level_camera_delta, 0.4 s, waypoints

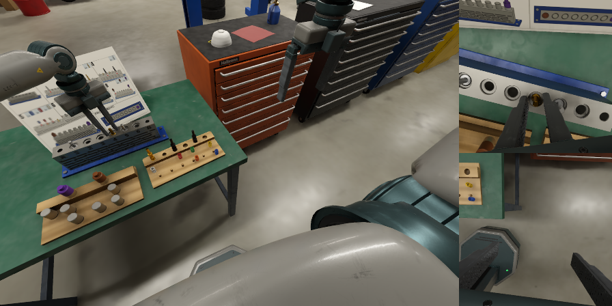R 211 296 446, 0 100 0, 92 0 39, 128. L -452 470 457, 0 100 0, 61 0 79, 26. Base. Camera 583, 0 80 59, 100 0 0

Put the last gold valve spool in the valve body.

R500500500 L551463476 B500500500
